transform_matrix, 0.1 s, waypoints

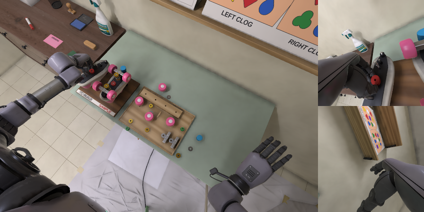R 444 -255 299, 75 -49 -44, 58 16 80, 96, tips 15 -12 123, 26 105 124, 5 106 125, -16 106 122, -40 102 103. L 420 618 141, 1 0 -100, -88 -48 -1, 17, tips 14 -23 125, 21 -59 126, 5 -52 125, -11 -40 65, -27 -38 59. Base. Head 33 69. Camera 207 31 869, 30 20 -93, 54 -84 0
right matrix: 0.321 0.575 0.752 0.444 0.858 0.158 -0.488 -0.255 -0.400 0.802 -0.443 0.299; gripper: 0.096; thumb: 0.015 -0.012 0.123; index: 0.026 0.105 0.124; middle: 0.005 0.106 0.125; ring: -0.016 0.106 0.122; little: -0.040 0.102 0.103
left matrix: 0.477 -0.879 0.006 0.420 -0.879 -0.477 0.004 0.618 0.000 -0.008 -1.000 0.141; gripper: 0.017; thumb: 0.014 -0.023 0.125; index: 0.021 -0.059 0.126; middle: 0.005 -0.052 0.125; ring: -0.011 -0.040 0.065; little: -0.027 -0.038 0.059
base: 0.000 0.000 0.000
head: 0.575 1.201

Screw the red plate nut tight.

right matrix: 0.323 0.577 0.750 0.444 0.859 0.153 -0.488 -0.255 -0.396 0.802 -0.447 0.299
left matrix: 0.477 -0.879 0.006 0.419 -0.879 -0.477 -0.001 0.616 0.004 -0.005 -1.000 0.141; gripper: 0.000; thumb: 0.015 -0.026 0.125; index: 0.021 -0.057 0.126; middle: 0.005 -0.051 0.125
head: 0.572 1.200
